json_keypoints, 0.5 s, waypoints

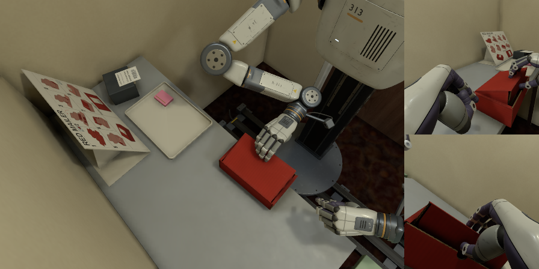R 415 -9 918, 66 6 -75, 74 6 66, 29, tips 15 24 124, 21 68 125, 4 68 125, -12 66 122, -28 65 110. L 433 190 951, -2 -72 -69, -78 44 -44, 0, tips 21 -44 80, 17 -48 125, 6 -43 74, -10 -40 66, -23 -39 60. Base. Camera 760 143 1725, -27 -39 -88, -74 67 -8
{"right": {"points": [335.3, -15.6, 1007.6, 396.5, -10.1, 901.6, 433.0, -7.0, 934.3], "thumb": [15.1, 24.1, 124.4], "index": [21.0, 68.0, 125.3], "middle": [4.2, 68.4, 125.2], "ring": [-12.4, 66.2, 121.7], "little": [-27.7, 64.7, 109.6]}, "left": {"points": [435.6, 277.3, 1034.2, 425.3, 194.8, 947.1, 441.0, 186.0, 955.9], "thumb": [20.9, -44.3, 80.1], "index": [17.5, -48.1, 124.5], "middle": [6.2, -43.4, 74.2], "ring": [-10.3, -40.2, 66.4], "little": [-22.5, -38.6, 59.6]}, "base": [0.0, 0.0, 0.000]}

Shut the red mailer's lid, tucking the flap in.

{"right": {"points": [354.7, -17.4, 1026.0, 371.2, -15.7, 901.5, 438.0, -10.6, 932.3], "thumb": [15.4, 13.7, 124.6], "index": [21.2, 82.6, 125.6], "middle": [4.3, 83.0, 125.5], "ring": [-12.5, 80.2, 121.8], "little": [-27.7, 81.2, 109.6]}, "left": {"points": [435.7, 277.0, 1034.4, 425.5, 194.6, 947.2, 441.1, 185.7, 956.1], "thumb": [20.6, -43.8, 80.7], "middle": [6.2, -43.9, 74.3], "ring": [-10.3, -40.2, 66.3], "little": [-22.4, -39.1, 60.3]}}
